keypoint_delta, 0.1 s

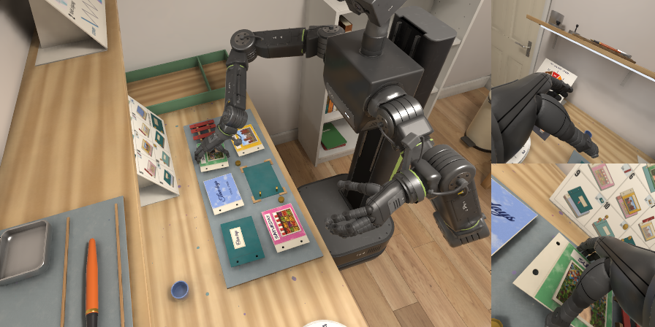R -192 929 814, -4 100 -1, -97 -4 -23, 81, tips 14 -18 99, 17 97 99, 3 97 101, -11 96 99, -23 90 84. L 135 536 344, -85 41 33, 39 8 92, 81, tips 13 10 103, 18 -89 104, 3 -90 105, -11 -90 102, -24 -88 86. Base. Camera 946, -6 76 64, 100 7 0

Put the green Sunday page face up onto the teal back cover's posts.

R500488500t498502501i500496502m500496502r500496502l500500500 L500500500t500500500r500500500 B500500500
